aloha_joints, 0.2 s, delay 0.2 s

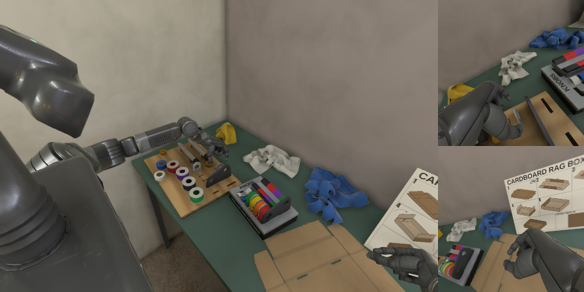R joints 31 45 -16 96 74 -68 49, 520 -236 210, -5 78 -62, 95 -14 -26, 3, tips 15 33 124, 16 60 125, 6 44 74, -10 40 66, -21 39 60. L joints 29 53 -27 81 69 -55 6, 529 381 85, -2 -26 -97, -100 6 1, 37, tips 15 -11 124, 15 -83 125, 6 -43 74, -10 -40 66, -21 -39 60. Torso joints 379. Base. Camera 71 -235 741, 48 64 -60, 79 -61 -3
[0.512, 0.918, -0.463, 1.409, 1.196, -0.954, 0.107, 0.39, 0.015, -0.011, 0.124, 0.015, -0.083, 0.125, 0.006, -0.043, 0.074, -0.010, -0.040, 0.066, -0.021, -0.039, 0.060, 0.532, 0.779, -0.282, 1.668, 1.297, -1.190, 0.852, 0.04, 0.015, 0.033, 0.124, 0.016, 0.060, 0.125, 0.006, 0.044, 0.074, -0.010, 0.040, 0.066, -0.021, 0.039, 0.060, 0.379, 0.000, 0.000, 0.000]

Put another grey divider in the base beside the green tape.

[0.510, 0.914, -0.466, 1.409, 1.189, -0.948, 0.111, 0.39, 0.015, -0.010, 0.124, 0.015, -0.083, 0.125, 0.006, -0.044, 0.074, -0.010, -0.041, 0.066, -0.021, -0.039, 0.060, 0.533, 0.779, -0.282, 1.668, 1.298, -1.190, 0.852, 0.04, 0.015, 0.033, 0.124, 0.016, 0.060, 0.125, 0.006, 0.044, 0.074, -0.010, 0.040, 0.066, -0.021, 0.039, 0.059, 0.379, 0.000, 0.000, 0.000]
